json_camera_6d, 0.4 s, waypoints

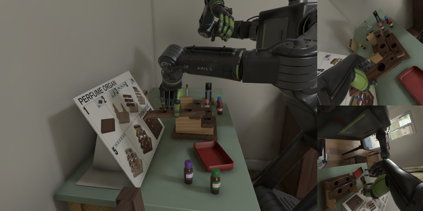R 256 -285 898, -31 95 6, 49 22 -85, 52, tips 15 13 124, 21 81 126, 4 81 125, -13 81 121, -27 83 110. L 62 20 761, 4 95 32, 0 32 -95, 35, tips 15 -20 124, 21 -70 125, 4 -70 125, -13 -69 121, -28 -67 109. Base. Camera 1185, -4 -95 -31
{"right": {"position": [0.256, -0.285, 0.898], "rotation": [0.817, 0.232, 0.528, 0.485, 0.217, -0.847], "gripper": 0.052, "thumb": [0.015, 0.013, 0.124], "index": [0.021, 0.081, 0.126], "middle": [0.004, 0.081, 0.125], "ring": [-0.013, 0.081, 0.121], "little": [-0.027, 0.083, 0.110]}, "left": {"position": [0.062, 0.020, 0.761], "rotation": [0.999, -0.039, -0.015, -0.002, 0.317, -0.948], "gripper": 0.035, "thumb": [0.015, -0.020, 0.124], "index": [0.021, -0.070, 0.125], "middle": [0.004, -0.070, 0.125], "ring": [-0.013, -0.069, 0.121], "little": [-0.028, -0.067, 0.109]}, "base": [0.000, 0.000, 0.000]}

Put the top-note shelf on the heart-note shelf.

{"right": {"position": [0.256, -0.285, 0.898], "rotation": [0.817, 0.231, 0.528, 0.485, 0.217, -0.847], "gripper": 0.053, "thumb": [0.015, 0.013, 0.124], "index": [0.021, 0.081, 0.126], "middle": [0.004, 0.081, 0.125], "ring": [-0.013, 0.081, 0.122], "little": [-0.028, 0.084, 0.109]}, "left": {"position": [0.074, -0.020, 0.793], "rotation": [0.879, 0.118, -0.462, -0.475, 0.299, -0.828], "gripper": 0.021, "thumb": [0.015, -0.036, 0.121], "index": [0.021, -0.062, 0.123], "middle": [0.004, -0.066, 0.124], "ring": [-0.013, -0.066, 0.121], "little": [-0.028, -0.067, 0.109]}, "base": [0.000, 0.000, 0.000]}
